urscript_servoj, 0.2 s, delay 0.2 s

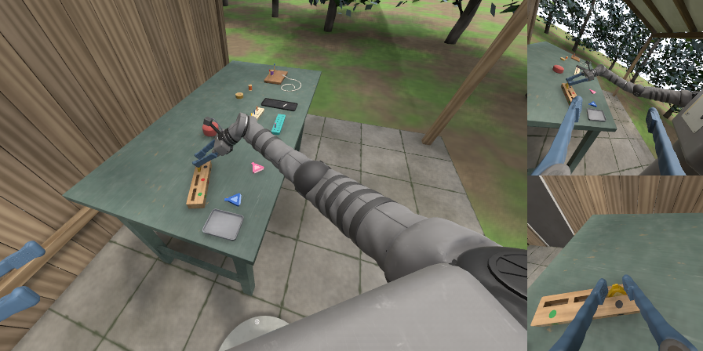R joints 59 4 -39 38 -119 74 -87, 738 45 74, 21 77 -60, 97 -26 0, 30. L joints -28 29 52 133 -81 94 -61, 307 303 287, 48 -87 -7, -81 -47 36, 124. Camera 95 -24 625, 64 -21 -74, -31 -95 0
servoj([1.0333, 0.0619, -0.6811, 0.6711, -2.0764, 1.2899, -1.5266]) # right
rq_move(194) # right
servoj([-0.4856, 0.5022, 0.9024, 2.3296, -1.4207, 1.6358, -1.0563]) # left
rq_move(0) # left

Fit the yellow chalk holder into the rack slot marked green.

servoj([1.0343, 0.0531, -0.6806, 0.6559, -2.0749, 1.2795, -1.5311]) # right
